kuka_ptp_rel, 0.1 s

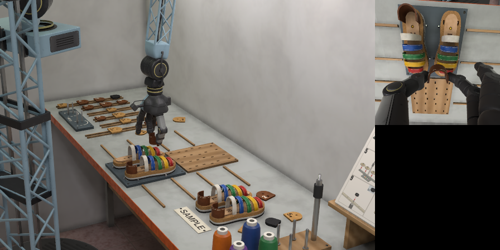R joints 50 60 -6 128 -34 -9 -84, 310 -359 124, 0 0 -100, 42 91 0, 37, tips 0 -30 175, 30 95 176, 0 30 178, -30 95 177. Torso joints 789. Base. Camera -1354 -1748 1020, 75 56 -36, 60 -80 1

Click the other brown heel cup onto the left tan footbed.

PTP_REL {A1 -1.02, A2 0.18, A3 -1.65, A4 2.67, A5 0.89, A6 -3.06, A7 -1.04}
GRIP(22.1)
